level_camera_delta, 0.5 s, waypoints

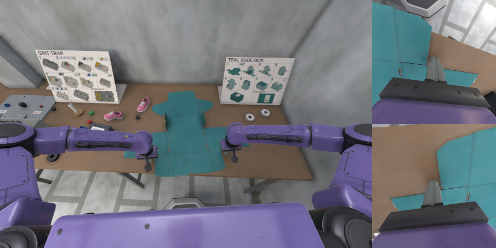R 221 706 288, 3 100 1, -99 4 -10, 0. L -185 706 247, -3 100 0, -99 -3 -10, 0. Base. Head -3 56. Camera 1538, 0 83 56, 100 0 0

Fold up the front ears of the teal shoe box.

R494521501500500500500 L507520502500500500500 B500500500
